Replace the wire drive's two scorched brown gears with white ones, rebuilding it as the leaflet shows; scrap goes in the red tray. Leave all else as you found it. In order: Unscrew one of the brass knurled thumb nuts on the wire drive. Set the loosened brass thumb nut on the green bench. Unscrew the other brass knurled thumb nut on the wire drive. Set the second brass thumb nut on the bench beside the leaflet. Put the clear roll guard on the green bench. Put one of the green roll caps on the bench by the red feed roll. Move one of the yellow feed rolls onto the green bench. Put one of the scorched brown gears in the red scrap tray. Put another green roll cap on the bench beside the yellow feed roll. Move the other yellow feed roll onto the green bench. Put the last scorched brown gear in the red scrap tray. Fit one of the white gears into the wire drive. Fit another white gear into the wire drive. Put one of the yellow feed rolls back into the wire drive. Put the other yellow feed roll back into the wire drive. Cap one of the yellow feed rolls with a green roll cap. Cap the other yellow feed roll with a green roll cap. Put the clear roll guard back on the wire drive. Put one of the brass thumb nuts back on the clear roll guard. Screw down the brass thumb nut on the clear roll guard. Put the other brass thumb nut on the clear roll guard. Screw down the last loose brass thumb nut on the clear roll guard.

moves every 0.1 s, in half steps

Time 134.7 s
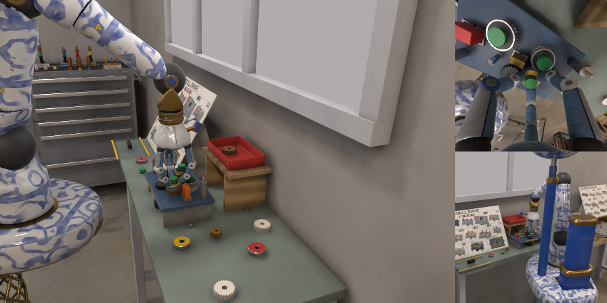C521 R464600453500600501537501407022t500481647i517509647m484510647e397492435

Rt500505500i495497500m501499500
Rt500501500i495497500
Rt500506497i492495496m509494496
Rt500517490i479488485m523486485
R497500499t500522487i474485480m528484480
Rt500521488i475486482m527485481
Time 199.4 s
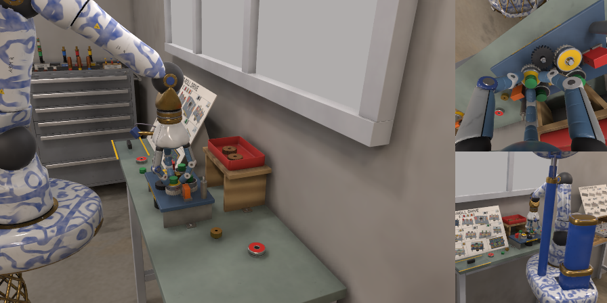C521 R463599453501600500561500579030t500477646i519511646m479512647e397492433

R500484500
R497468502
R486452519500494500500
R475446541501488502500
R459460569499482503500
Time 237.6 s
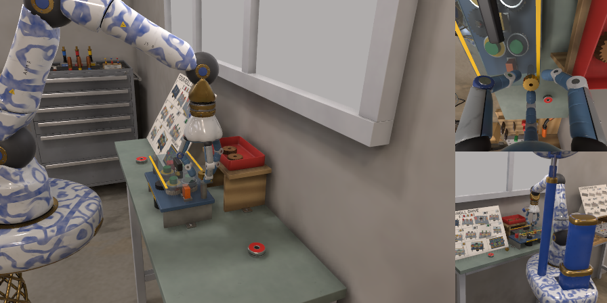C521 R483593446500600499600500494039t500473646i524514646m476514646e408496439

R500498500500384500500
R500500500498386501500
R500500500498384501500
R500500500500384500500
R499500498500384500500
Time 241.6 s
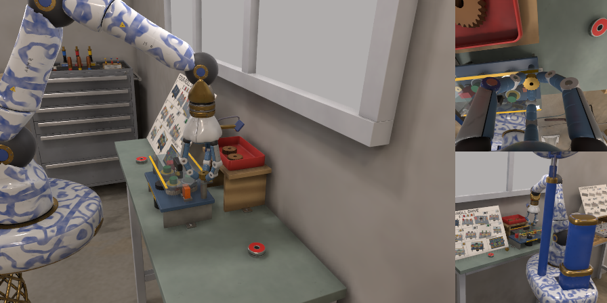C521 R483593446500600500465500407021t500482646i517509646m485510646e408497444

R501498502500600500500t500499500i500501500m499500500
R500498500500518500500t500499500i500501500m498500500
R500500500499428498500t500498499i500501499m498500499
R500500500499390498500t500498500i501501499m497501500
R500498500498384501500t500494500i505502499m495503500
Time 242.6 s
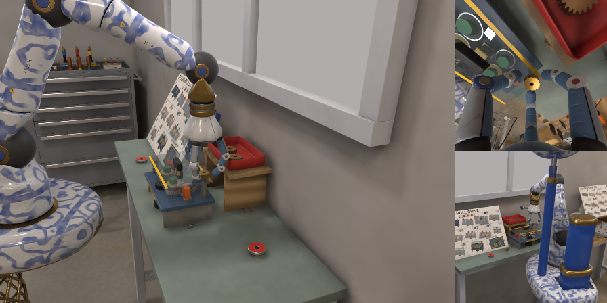C521 R483593446500600500575500434039t500473646i524514646m476514646e408496440

R502500499497386499500
R500500500498386501500
R500500500498384501500
R500498500498384501500
R500500500498382501500
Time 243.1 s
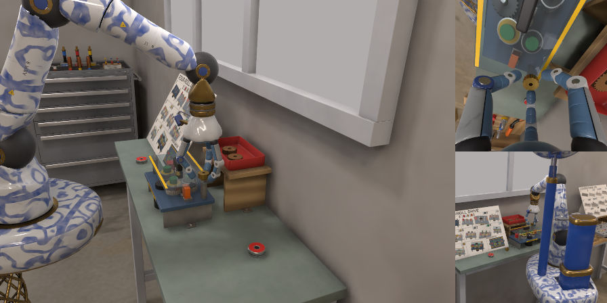C521 R483593446500600500593500538039t500473646i524514646m476514646e409496437

R500500500500384500500
R499500498500386500500
R499500498498384501500
R500500500497384499500
R501500502499384498500
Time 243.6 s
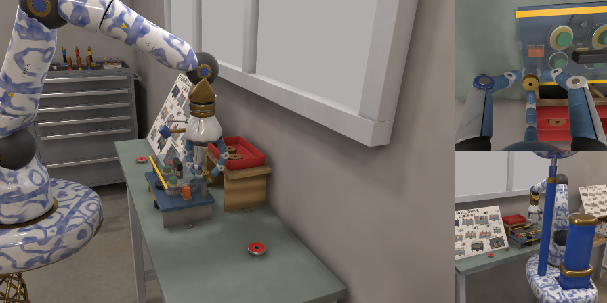C521 R483593446500600500507500600039t500473646i524514646m476514646e409497433

R500498500498384501500t500502500i498499500m502499500
R500498500498384501500t500504500i496498500m504498500
R500500500500384500500e503504476
R499500498500384500500t500504500i496498500m504498500
R499500498498392501500t500504500i496498500m504498500
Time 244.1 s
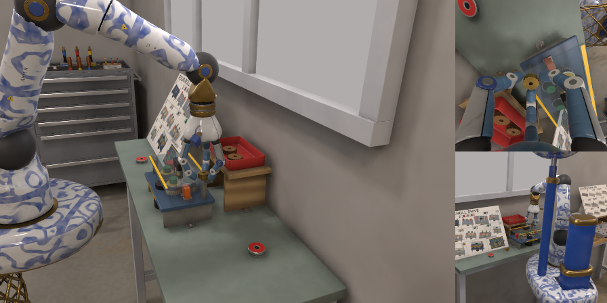C521 R483593446500600500413500549031t500477646i521512646m480512646e410498428

R500500500497434499500i496498500m504498500
R501500502500478500500t500504500i496498500m504498500
Rt500504500i496498500m504498500
Rt500499500i501500500m504497500
R500500500500508500500t500503499i495497498m504497498
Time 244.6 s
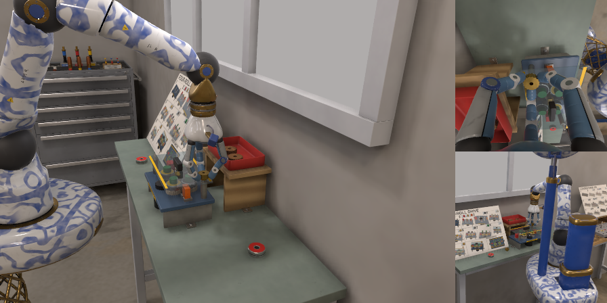C521 R483593446500600500402500522023t500480647i517510647m483510647e410498426

R499500498502550499500t500507497i490494495m509494495
R499500498502594499500t500508497
R498500501502612499500i490495495m509494495
R500500500502616499500t500509496i489494495m511494494
R500500500501618502500t500510495i488494494m512493493
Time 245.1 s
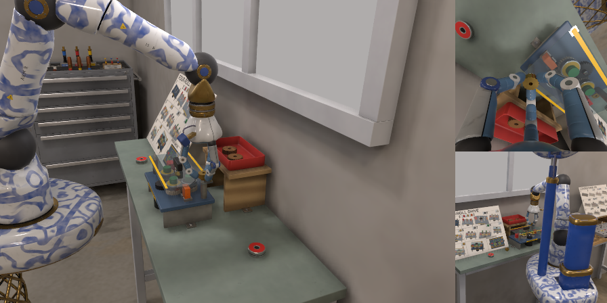C521 R483593446501600500440500580021t500481646i516509646m484509646e409497430

R500500500501616502500m513492493
R500500500502616499500
R498498501502616499500i488493494
R498498501503614501500
R498500501503616501500
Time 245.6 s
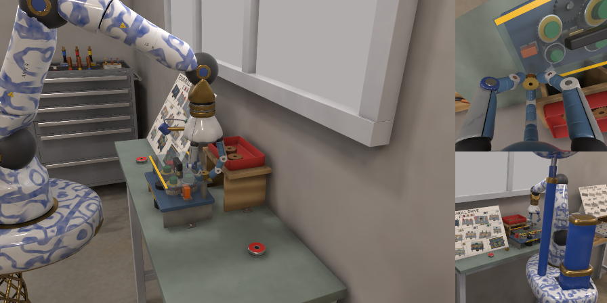C521 R483593446501600500555499583021t500481646i516509646m484509646e409497434

R498500501501618502500
R498498501501614502500
R498498501502614499500
R498500501502616499500
R498500501503616501500
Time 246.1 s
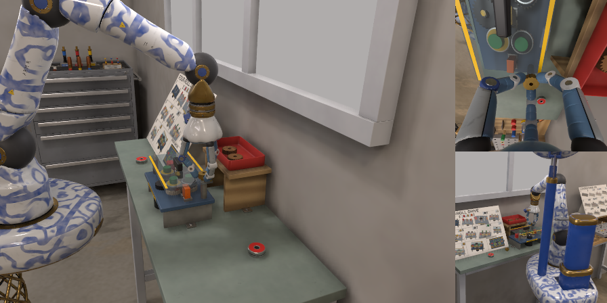C521 R483593446501600500599499486021t500481646i516509646m484509646e408496438

R498498501503616501500
R499498503501614502500
R499500503501616502500
R499500503502616499500
R499500503502616499500
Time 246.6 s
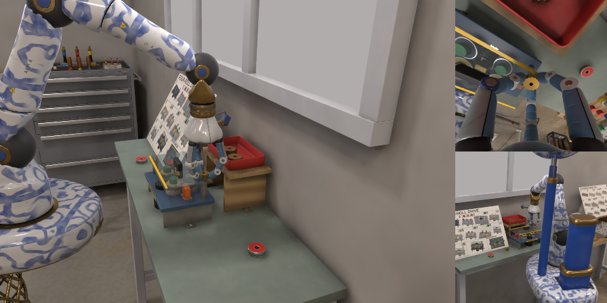C521 R483593446500600500530500405021t500481645i516510646m484510646e408496442

R498500501503616501500
R499500503501616502500t500507498i490495496m509493495
R499500503501616502500t500502499i496498498m503498498
R499500503500600500500t500499500i500501500m499500500
R500500500500518500500i501501500m499500500
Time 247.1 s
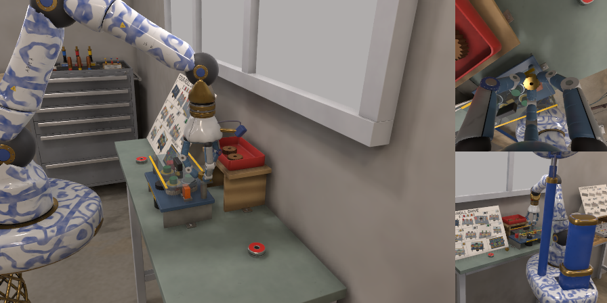C521 R483593446500600500437500422022t500481646i517510647m484510646e408497446

R500500500499428498500t500498500i501501500m498500500
R500500500499390498500t500498500m498501500
R500498500497384499500t500494500i505502499m494504500
R500498500497384499500t500494500i506503499m493504500
R500500500500384500500i505502500m495503500
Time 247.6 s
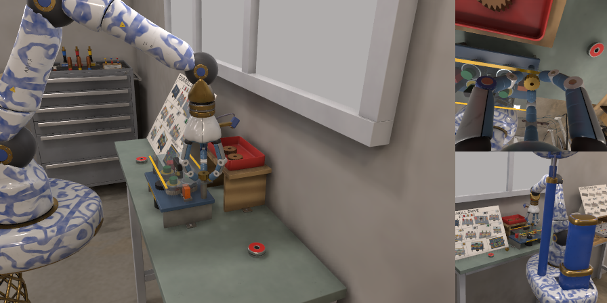C521 R483593446501600500516499401034t500475646i522513646m478513646e408496443

R499500498500382500500
R502500499498384501500m499500500
R500500500497384499500t500499500
R500500500497384499500t500499501
R499498498500384500500
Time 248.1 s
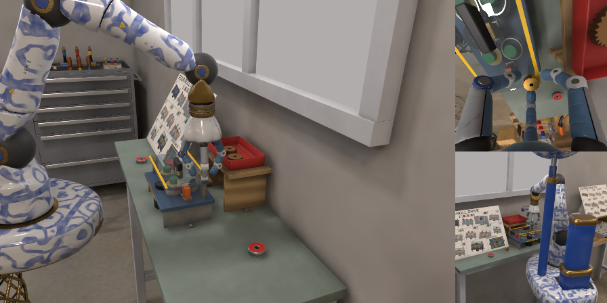C521 R483593446501600500596499472040t500472646i525514646m476514646e408496439

R502500499500384500500
R500500500497384499500
R500500500497384499500
R500500500498384501500
R500500500498384501500
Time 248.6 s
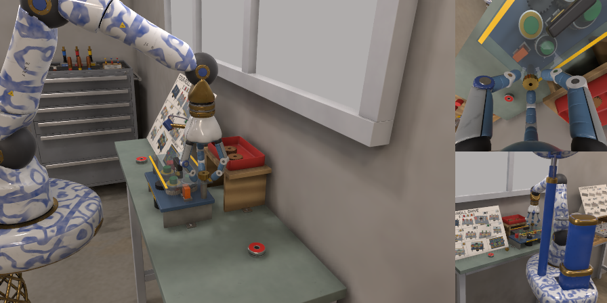C521 R483593446500600500567500574040t500472647i525514646m476514646e409497435

R500500500497384499500
R500500500497384499500
R500500500498384501500
R500498500498384501500t500504500i498499500m502499500
R499498498500384500500t500506500i496498500m504498500
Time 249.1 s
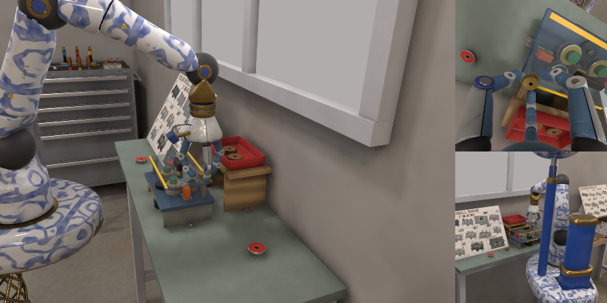C521 R483593446500600500463500593039t500473647i524513646m476514646e409497431

R499500498500384500500t500506500i496498500e502504474
R500500500497384499500t500506500i496498500m504498500
R500500500497394499500t500506500i496498500m504498500
R498500501500434500500t500506500i496498500m504498500
Rt500500499i496498500m504497500
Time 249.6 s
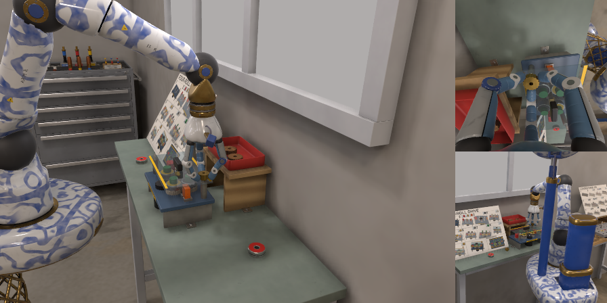C521 R483593446500600500403500526026t500480648i519511647m481511647e410498426

R498500501500498500500i496498500m504497500
R498500501500500500500t500504499i499500500m501499500
R500500500t500509497i495497497m505498497
Rt500513496i490495495m509495495
R500500500500508500500t500512495i489494494m511494494
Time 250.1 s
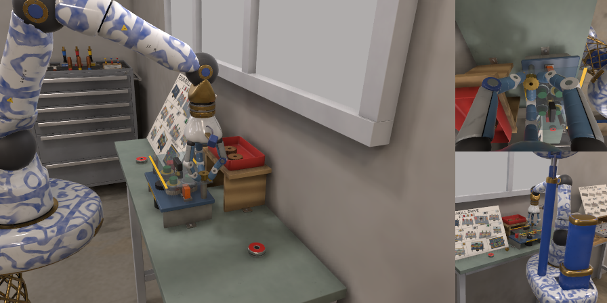C521 R483593446500600500402500522022t500481647i517509646m484510646e410498426

R500500500500550500500t500512495i488493494m511493494
R500500500501594502500t500513494i487492493m512492493
R498500501501614502500
R498500501500616500500
R498500501502616499500
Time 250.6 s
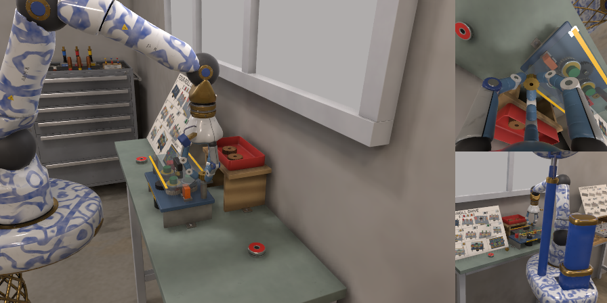C521 R483593446500600500450500587021t500482647i517509646m484510646e410497430

R499500503502616499500
R499500503501616502500
R499500503503616501500
R501500502502616499500
R501500502500616500500
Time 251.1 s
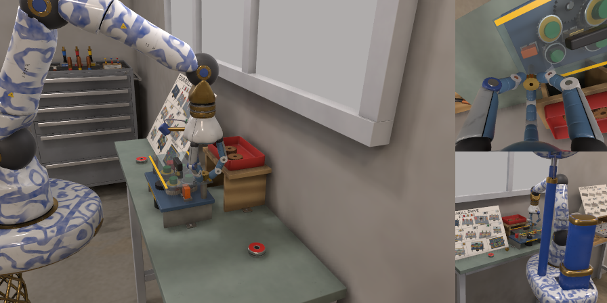C521 R483593446500600500556500583021t500482647i516509646m484510646e409497434

R501500502500616500500
R501500502502616499500
R501500502502616499500
R501500502502616499500
R501500502502616499500
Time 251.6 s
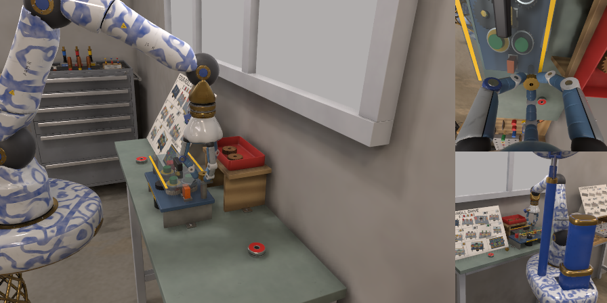C521 R483593446500600500599500486021t500482647i516509646m484510646e409497439

R501500502502616499500
R501500502502616499500
R501500502502616499500
R500500500501616502500
R500500500501616502500
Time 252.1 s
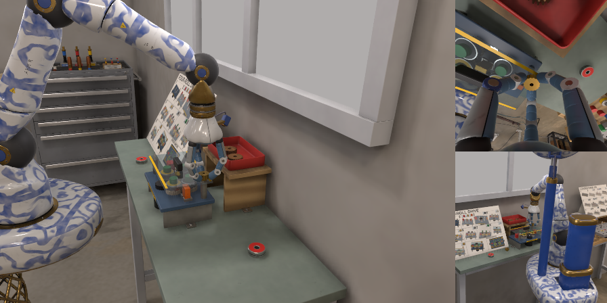C521 R483593446500600500530500405021t500483647i516510646m484510646e409497442

R500500500500616500500m512490493
R500500500500616500500
R500500500500616500500
R500500500500616500500
R500500500500616500500
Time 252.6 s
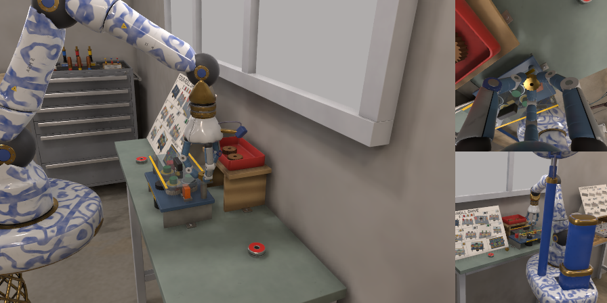C521 R483593446500600500427500431021t500483647i517509646m484510646e408497446

R498500501500610500500
R500500500500586500500t500508497i489496496m506491497
R500500500500560500500t500509496i486499495m505489496
R497504499501548502500t500508497i485501495m504490497e501510548
R497506499501546502500t500509496i484500494m507489495e504522589
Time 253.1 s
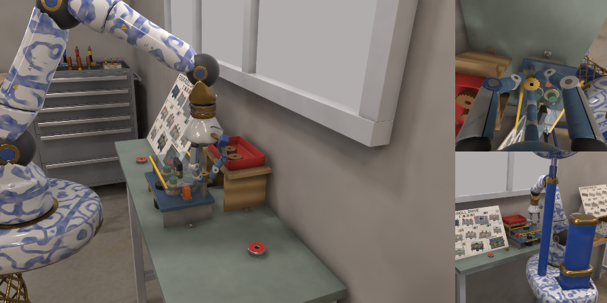C521 R483593446500600500400500500021t500482647i518506646m485511646e408498453

R498504501501544502500t500512495i484499493m509488494e505534600
R498502501500534500500i482499493e504534582
R500500500500486500500i482500493e497488471
Ri482501493m508487494
R499498498500492500500
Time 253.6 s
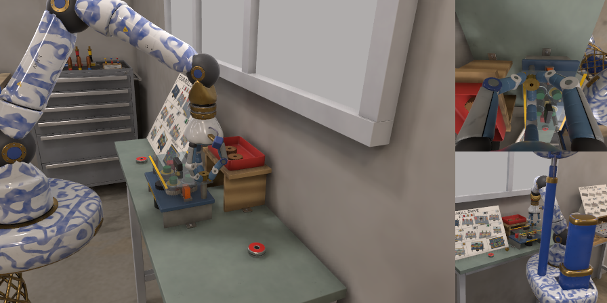C521 R484593445500600501401500511021t500483647i516508646m483510646e409500460

R499500503
hold
R498500501t500507497i490498496m506493496
R498502501t500501500i498500500m501499500
Rt500499500i501500500m499500500
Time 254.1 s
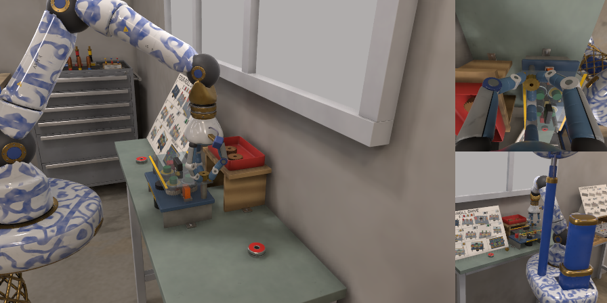C521 R483593445500600500401500511022t500482647i518508646m484511646e409500460

Rt500499500i501501500m498500500e500502507
Rt500498500i501502500m498501500
Rt500498500i502502500m498501500
Rt500492499i506505500m494503500
Rt500491499i505504500m495502500
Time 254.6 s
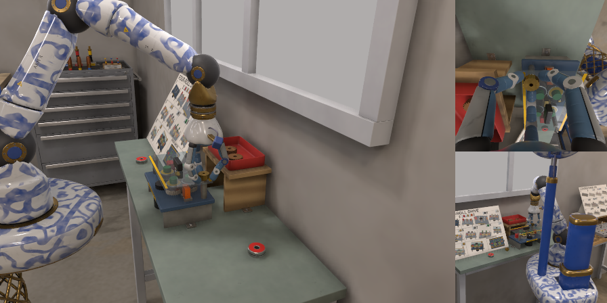C521 R483594446500600500401500511033t500476647i522512646m479513646e409500461

Ri502503500
R500500500t500499500i500501500
R500494500
R500478500e493500507
R497468502500494500500i499499500m501499500e488498511
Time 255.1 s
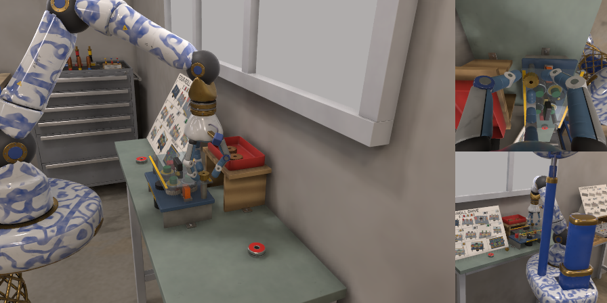C521 R483590446500600500401500510038t500473647i523513646m477513646e408500461

R492470510500478500500t500504499i494497498m506497498
R486476519500458500500t500501500i499500500m500500501
R476486528500436500500i501501500
R469494536499420498500m497501501
R468498538499414498500
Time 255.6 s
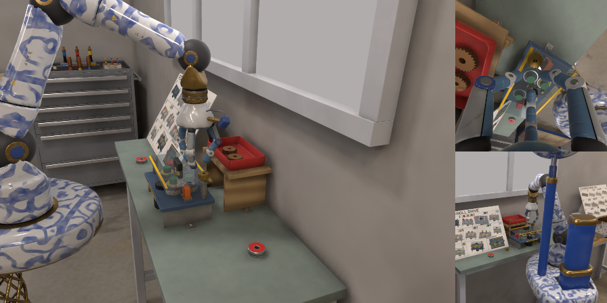C521 R477586453500600500410500456036t500474646i523513646m477513647e401496458

R469498540500412500500
R469498540500412500500
R466498540500412500500
R468496538500414500500
R468498538500414500500
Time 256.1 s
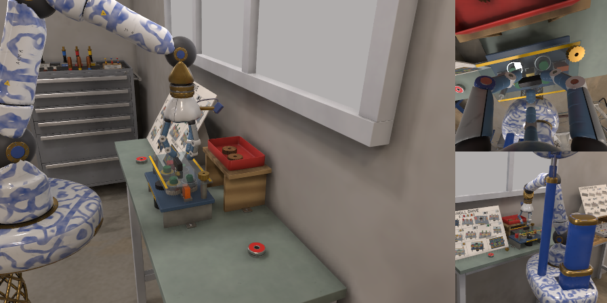C521 R469586464500600500474500404037t500474646i523513646m477513647e394493453

R468498538500412500500
R468496538500412500500
R468496538500414500500
R468498538500414500500
R469498540501414502500
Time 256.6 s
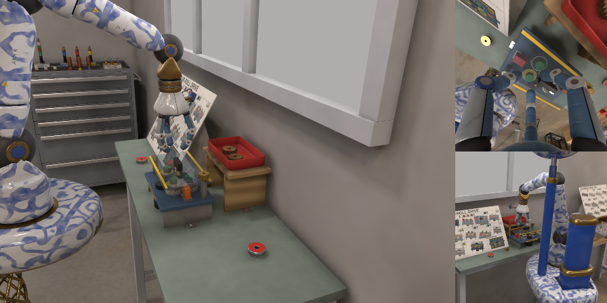C521 R460585475501600500555500417037t500474646i523513646m477513647e389491449

R466500540500412500500
R468500538500412500500
R468502538500412500500
R469506540500414500500
R468508541500414500500
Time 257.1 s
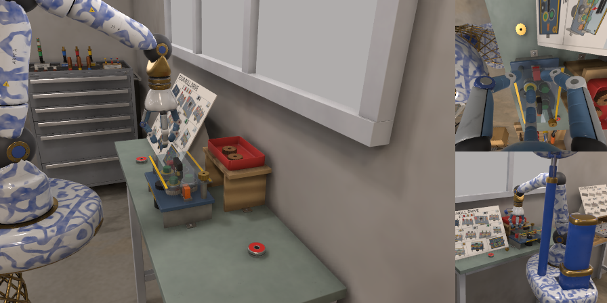C521 R451586487500600500599500486037t500474646i523513646m477513647e386490448

R468512538500412500500
R468518538500412500500
R468526538500414500500
R468538538500414500500
R470554537500414500500
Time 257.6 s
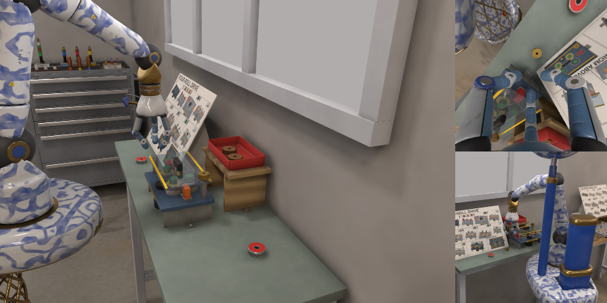C521 R442594498500600500576500565037t500474646i523513646m477513647e387491451

R473568535500424500500e514510539
R479580526500444500500
R487580516500462500500
R496562508502482499500
R498540501
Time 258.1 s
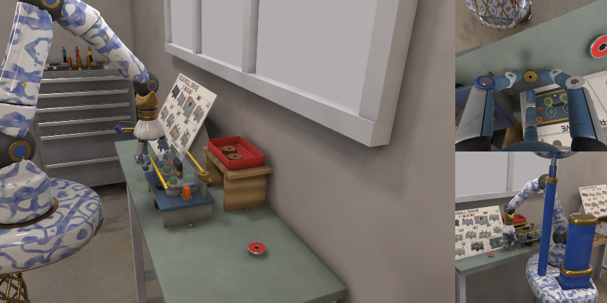C521 R439614503500600500545500590037t500474646i523513646m477513647e393495463

R500518500
R500504500
hold
hold
R504510499
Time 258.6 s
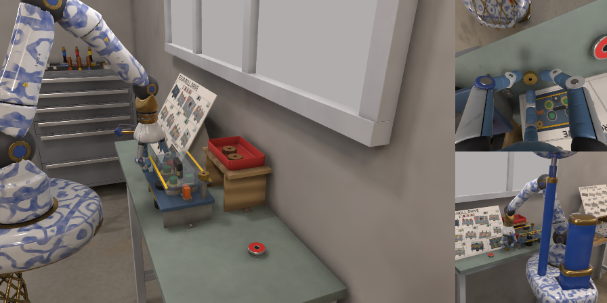C521 R439615503500600500545500589037t500474646i523513646m477513647e394496464

R511522498501500502500
R508526497
R503524498t500503500i499499500m503499500
R500514500t500505500i497498500m505498500
hold
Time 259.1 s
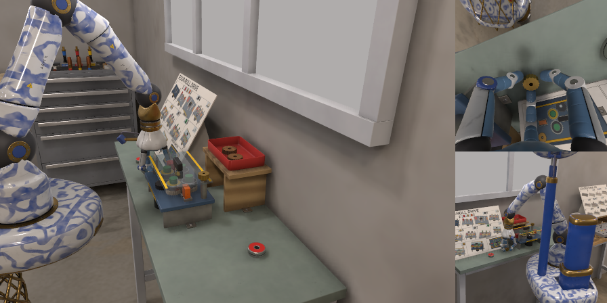C521 R440621503500600500545500589031t500477646i521512646m480512647e397498467

Rt500505500i497498500m505497500
Rt500505500i497498500m505497500
Rt500505500i497498500
Rt500499500i497498501m501500500
Ri496498500
Rt500505498i497498498m505496497
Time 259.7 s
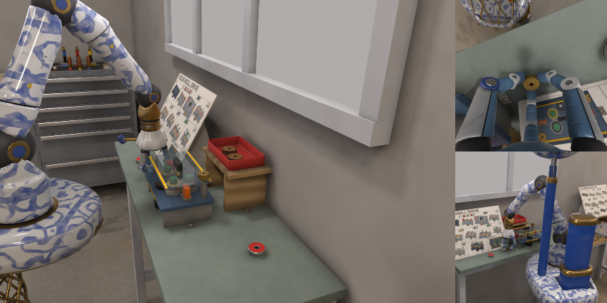C521 R440621503500600501545500589024t500480647i517510647m483510647e397498467

R500498500t500509497i493496496m510493495
R499484498t500509497i493496496m511494495
R499464498t500509497i491495496m511493495
R502438499
R502418499500494500500t500509496i490495495m511493494
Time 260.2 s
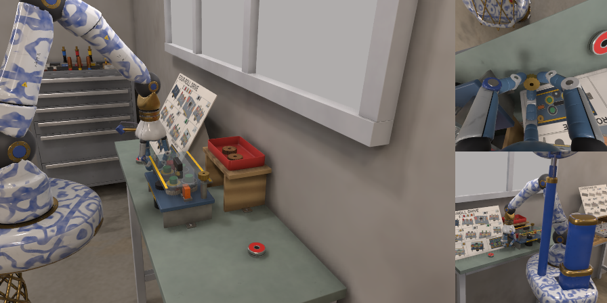C521 R440610502500600501544499590021t500482647i517510646m484510647e394495462

R502410489500470500500t500510495i489494494m513492493
R505416479497444499500t500511495i488493494m514491493
R509438474497426499500i487493493m515491492
R510462472500418500500i487493494
R510474472500414500500
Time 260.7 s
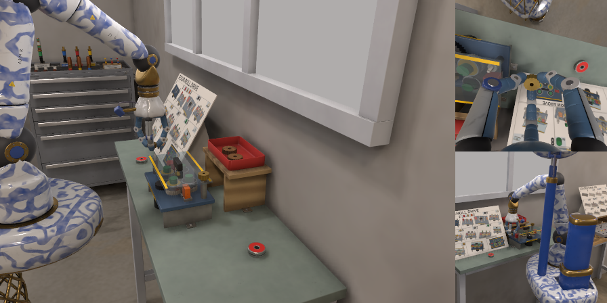C521 R442593496500600501484499599021t500483646i517510646m485510647e387491451

R509482470497414499500
R510486472499414498500
R509486470499414498500
R509486470499414498500
R509488470499414498500
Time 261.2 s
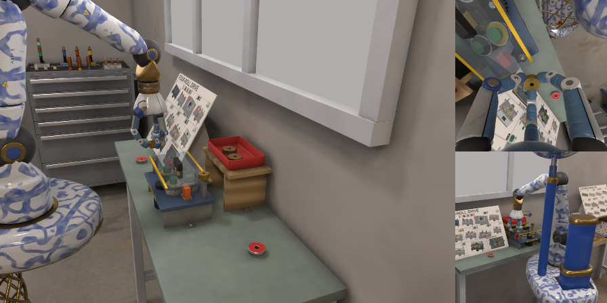C521 R444589488500600501416499554021t500483646i517510646m485510647e384490446

R510488472499414498500
R508488473499416498500
R508490473497420499500
R508494476497428499500
R506506484500450500500
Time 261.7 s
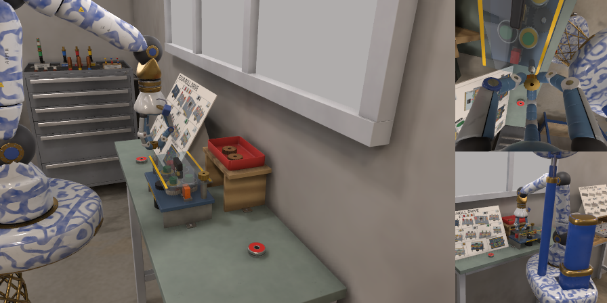C521 R446587481500600500401500484021t500483646i517510646m485510647e383489443

R502516492500474500500
R501512497499490498500
hold
R499500498500500500500
hold
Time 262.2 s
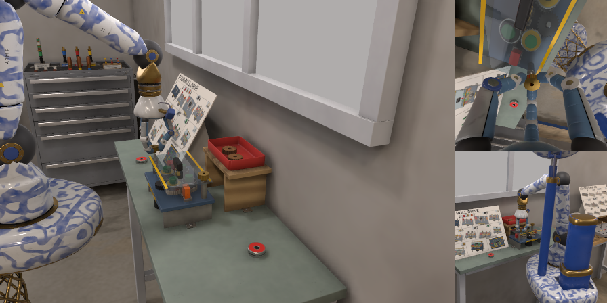C521 R446589480500600500403500476021t500483646i517510646m485510647e383489443

hold
hold
R503500501
R506504501
R503506501t500511495i487494494m515492492
R500506500
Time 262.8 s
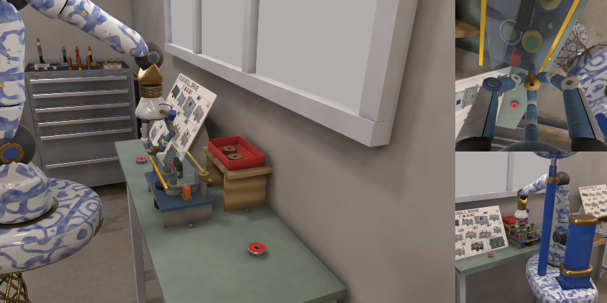C521 R447590480500600500403500476021t500483646i517510646m485510647e384489444

R500506500
R500506500
R500506500
R500506500
R500504500
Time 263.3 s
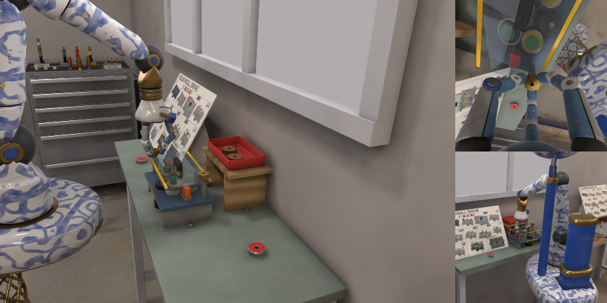C521 R447592480500600500403500476021t500483646i517510646m485511647e385490444

hold
hold
R502500499502550499500
R502500499503600501500
R499500498501614502500t501511495i487495494
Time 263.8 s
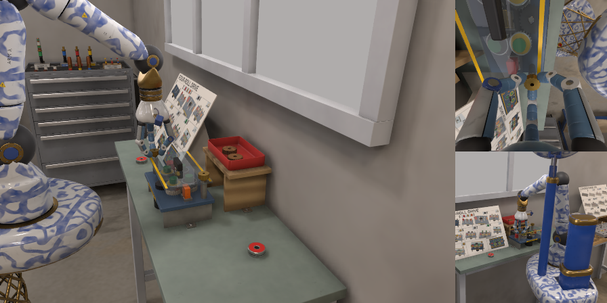C521 R447592480500600501403500525021t500483646i517510646m485511647e385490444

R500500500499614503500
R500500500501616502500
R500500500500618500500
R500500500501618502500
R499500503501618502500
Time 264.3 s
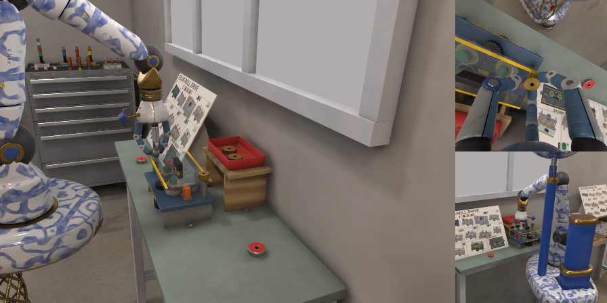C521 R447592480500600501480499598021t500483646i517510646m486511646e385490444

R499500503501616502500
R499500503501616502500
R501500502501616502500
R501500502501616502500
R502500503501616502500
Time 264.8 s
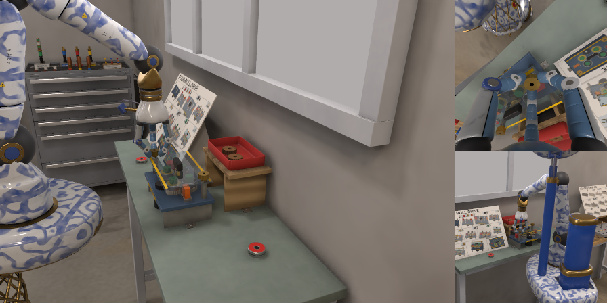C521 R447592480499600500579500561021t500483646i517510646m486511646e385490444

R502500503500616500500
R502500503500616500500t501512494i486496494
R502500503503614501500
R504500502503616501500
R504500502500616500500
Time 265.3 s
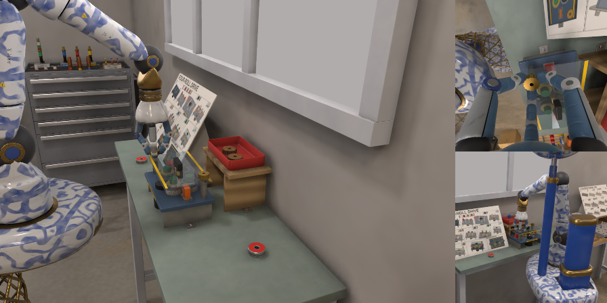C521 R446593480499600500590501456021t500482646i517510646m485510646e385490445

R504500502500618500500
R503500501502618499500
R504500499502618499500
R504500499501614502500t501509496i490497496m511493494e498500508
R504500499501616502500t500503499i497499499m504498499
